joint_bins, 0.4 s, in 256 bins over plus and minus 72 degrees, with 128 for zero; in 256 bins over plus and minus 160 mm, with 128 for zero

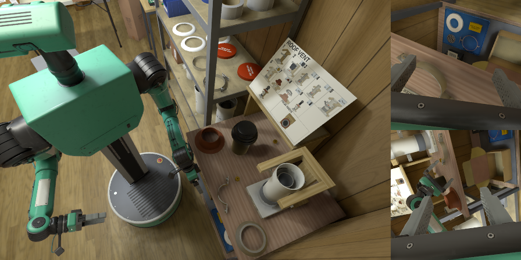R joints -35 3 26 133 80 -88 16, 286 -220 922, 38 81 -44, -22 -38 -90, 68. L joints -17 14 -19 124 -6 -80 -85, 402 205 797, 45 5 -89, -85 34 -41, 110. Torso joints 735. Base. Camera 665 -17 1813, -43 35 -83, 65 76 -1

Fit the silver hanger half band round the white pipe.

128 128 128 128 128 128 128 158 141 133 107 108 82 127 120 255 128 128 128 128
